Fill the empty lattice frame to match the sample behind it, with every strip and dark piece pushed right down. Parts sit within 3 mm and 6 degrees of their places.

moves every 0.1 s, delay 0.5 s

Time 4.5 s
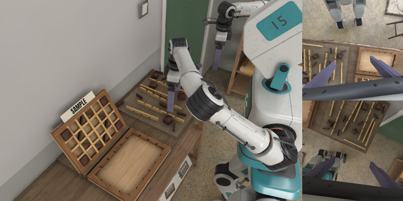C543 R585691530500600500528500596128e653638560 L528696462500600500472500404128e542630388

hold
B500500498
B499500491
B497500482
B496500473
B495500464
R501500500 L500500501 B495500456
B494500449
B492501443
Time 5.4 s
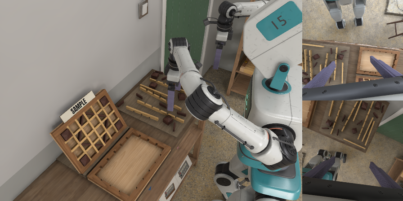C543 R587691531500600500530500596128e654638560 L529696464500600500471500404128e542630389

L501500500 B491501436
R501500500 B491501431
B491500427
L500500501 B490500423
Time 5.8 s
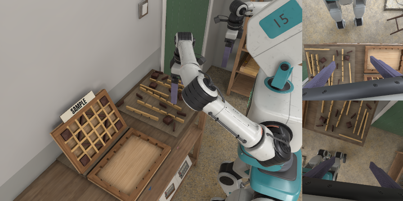C543 R602691535500600500541500591128e669638557 L536696476500600500460500408128e540630399

B490501420
B489501419
B489501419
B489501420
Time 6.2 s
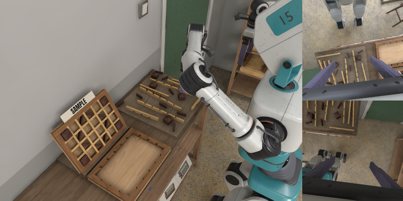C543 R626691538500600500558500582128e696639546 L550696493500600500442500418128e539630416

B490501422
B490501424
B491501427
B491500432
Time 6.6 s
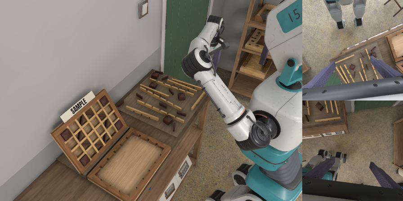C543 R657691535500600500576500565128e726639526 L572696510500600500424500435128e542630438

B492500438
B493500444
B494501451
L499500500 B494500458
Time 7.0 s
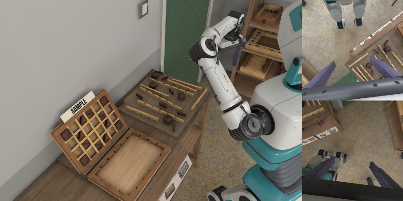C543 R685691525500600500589500545128e750639500 L596696520500600500411500454128e551630457

B495500466
B497500475
R499500501 L499500500 B498500484
B499500492
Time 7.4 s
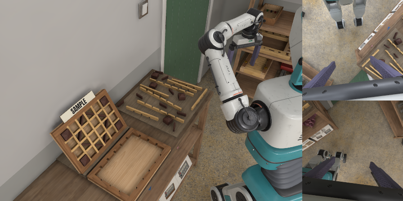C543 R704691513500600500596500528128e765639475 L617696525500600500404500472128e561630472

L499500500 B505500492
B515500483
B527499468
L501501502 B538498453
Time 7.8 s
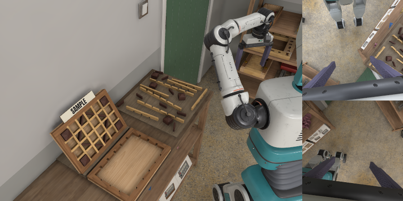C543 R713691505500600500598500519128e771639460 L627696525500600500402500481128e567630479

R501501501 B546498442
L502501501 B552497434
B556496430
R501500500 B557496429
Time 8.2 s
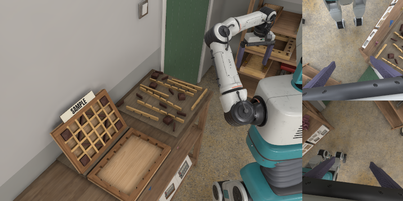C543 R716691506500600500599500515128e771639458 L630696529500600501401500485128e569630484

B555497431
B550497437
B543498446
B534498458
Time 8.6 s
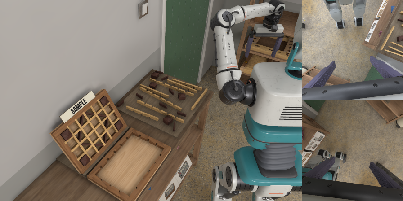C543 R729691513500600500600500497128e775639455 L650696552500600500400500503128e579630515

L499499499 B523499471
B511500486
R498499500 L498499499 B503500500
R498499500 B501500511
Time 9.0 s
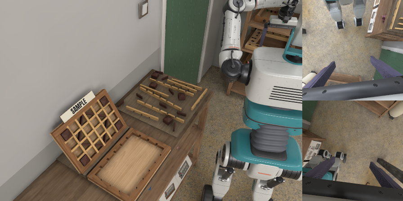C543 R745691518500600500597500477128e778639452 L675696572500600500403500523128e599630551

B504500521
B507500530
L499500501 B510501539
R499500501 B511501547
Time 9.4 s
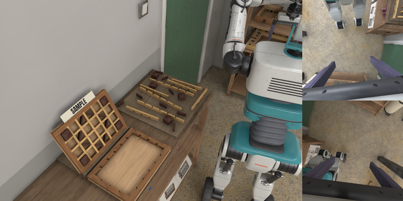C543 R751691519500600500595500469128e779639450 L685696578500600500405500530128e611630566

L499500501 B513501555
B515500562
B516501568
R500500501 B516501572
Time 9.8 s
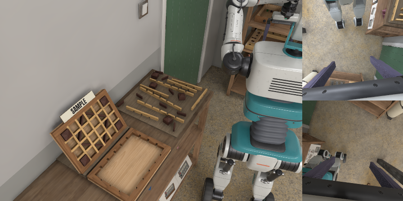C543 R748691528500600500597500476128e781638460 L678696582500600500403500523128e606630565

L499500499 B517501576
L499500499 B518501579
B519502580
B518502580
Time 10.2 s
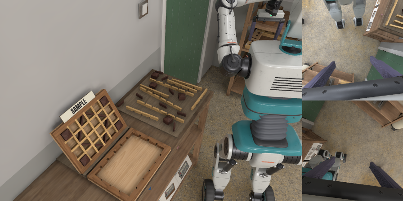C543 R738691550500600500600500494128e782638487 L659696591500600500400500506128e592630562

B518501579
B517501576
B517501573
B516501569
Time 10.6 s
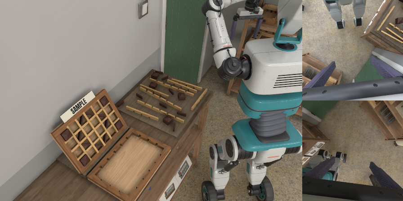C543 R719691576500600500598500517128e777638524 L633696597500600500402500482128e575630553

B514501563
B513501556
B511500549
B509500541
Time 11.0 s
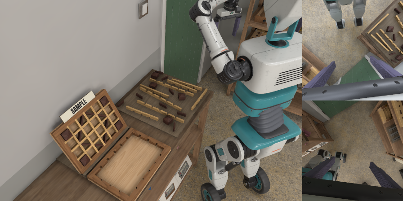C543 R694691597500600500592500540128e762638560 L605696597500600500408500460128e559630540

R501500500 B507500531
L501499500 B505500522
R501500500 B503500513
L502500501
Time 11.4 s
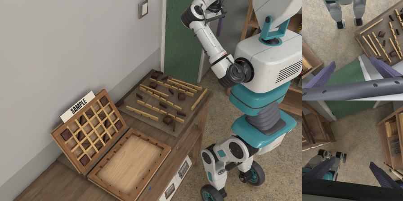C543 R671691609500600500583500556128e744638587 L584696592500600500418500443128e549630528

hold
R501500500
hold
L499500500
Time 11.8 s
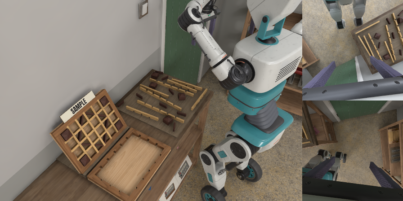C543 R660691613500600500577500563128e733638599 L575696589500600500423500436128e545630520

hold
hold
L495509497500499500460
L489519493500497500460
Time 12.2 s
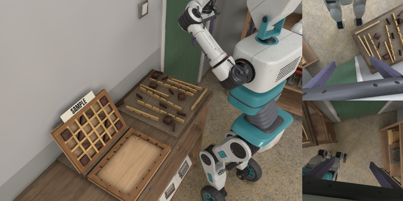C543 R660691613500600500577500564128e733638600 L575696589500600500423500436128e545630520

L483528490500496500460
L478535488500495500500
L475540485500494500500
L473542483500493500460e479514485
L471543483500493500460e481513484
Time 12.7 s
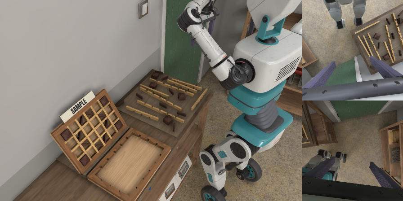C543 R660691613500600500577500564128e733638600 L574699588500600500424500435128e544630520

L471543483500493500460
L470542482500493500464
L469541481500492500500
L468539481500492500500
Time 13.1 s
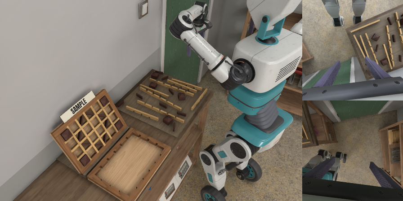C543 R660691613500600500577500564128e733638600 L564714582500600500429500429080e535636515

L467537481500492500500e487515484
L469534482500493500500
L474529484500494501500
L481521489500495501500
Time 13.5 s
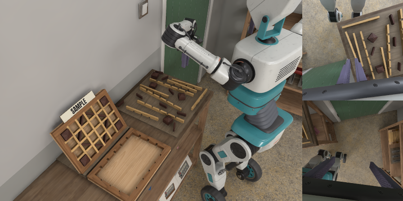C543 R660691613500600500577500564128e733638600 L551733574500600500438500422016e527643507

L489514494e495511495
L495507498500499500500e497508498
Le499503499
L500500500
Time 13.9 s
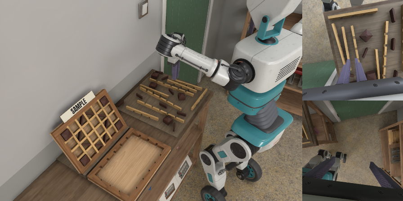C543 R660691613500600500577500564128e733638600 L537749566500600500447500415016e521650500

hold
L500501500
L500509500
L500517500
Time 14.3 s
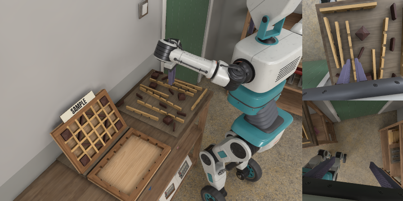C543 R660691613500600500577500564128e733638600 L533754564500600500450500413016e518655497

L500519500
L500516500e498513503
L500511501e497514500
L500507500e498509499
L500504500e499505499
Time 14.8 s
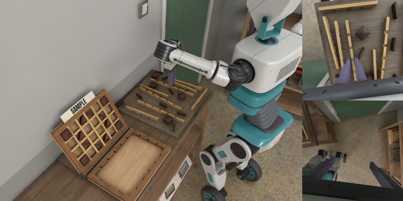C543 R660691613500600500577500564128e733638600 L533757564500600500450500413016e518656497

hold
hold
L500499500500500500484
hold
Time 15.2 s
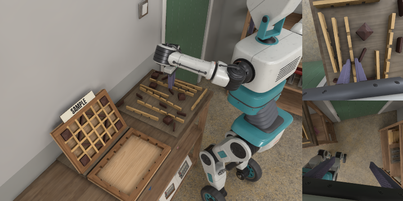C543 R660691613500600500577500564128e733638600 L533763564500600500450500413016e517661499

hold
hold
hold
hold
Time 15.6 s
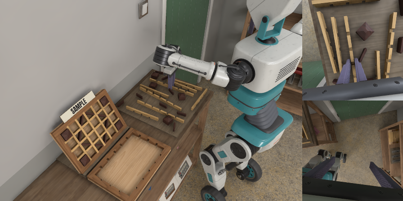C543 R660691613500600500577500564128e733638600 L533764564500600500450500413016e517663498

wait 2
L500490500
L500480498
L499472489500497500500
L498470478500494500500
L496476465500490500500
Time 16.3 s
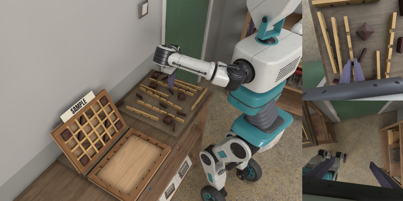C543 R660691613500600500577500564128e733638600 L533764564500600500450500413009e517662498

L494485454499487500500
L493493450499485499500
L491497449499484500500e498511445
L490499449499484500500e502517444
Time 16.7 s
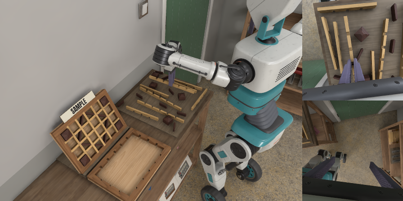C543 R660691613500600500577500564128e733638600 L533754560500600501453500412009e517659494

L488500449499485500500e507523442
L486500449499485500500
L485501450499484500500
L483501450499484500500
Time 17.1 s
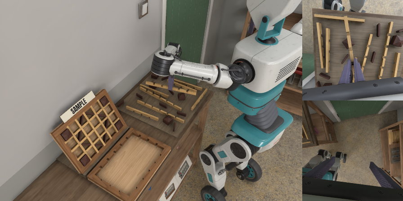C543 R660691613500600500577500564128e733639600 L530748541500600501471501404009e515656474

L481500451499484500500
L479500452499484500500
L478500452499484500500
L476500452499484500500
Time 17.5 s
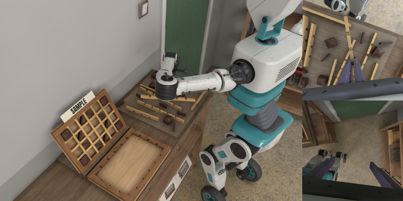C543 R660691613500600500577500564128e733639600 L525748519500600501494501400009e518666447

L474500453498484500500
L473501454498485500500
L472501455499485501500e523514486
L470500456499484501500e519512489
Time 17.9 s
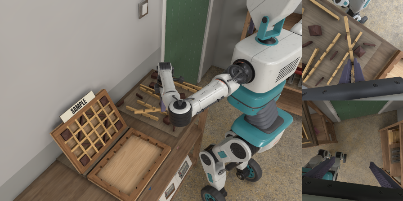C543 R660691613500600500577500564128e733639600 L518748497500600501519501402009e531678425

L469500457499484500500e512506493
L468500458499484500500e507503496
L466500459499484501500e503500498
L465499460499485501500e498498501
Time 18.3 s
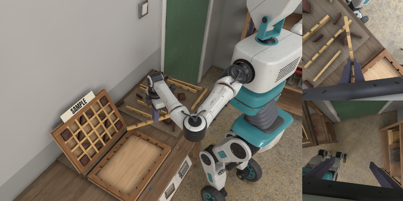C543 R660691613500600500577500564128e733639600 L507748477501600500541500409009e544686414

L464500461499485501500e493497504
L462501463499485501500e489494506
L463503464499486501500e486493508
L467509470499488501500e486494509
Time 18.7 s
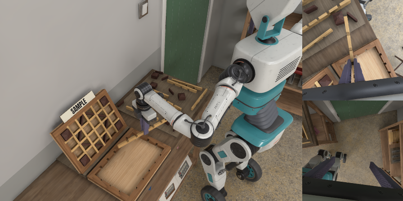C543 R660691613500600500577500564128e733638600 L494748458501600501562500422009e551690410

L473515478499490501500
L484516488
L494514496
L498509500500500501500
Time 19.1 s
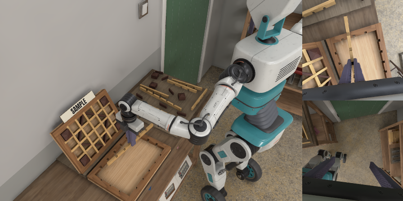C543 R660691613500600500577500564128e733638600 L479749441501600501578500438009e548688411

hold
hold
hold
hold
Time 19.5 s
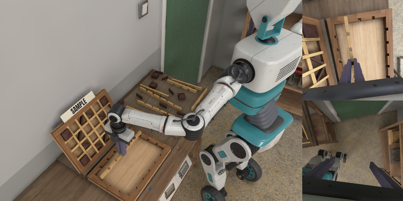C543 R660691613500600500577500564128e733638600 L470755433501600500585499447009e542686415

hold
L500502501
L500504501
L500505501
L500505501
L499504500
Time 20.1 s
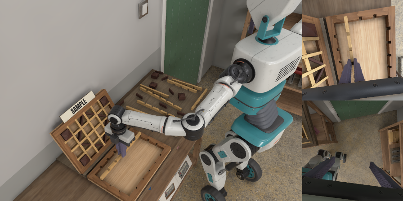C543 R660691613500600500577500564128e733638600 L470757433500600500585500448009e542686415

L499502500
L500502500
L502502499
hold
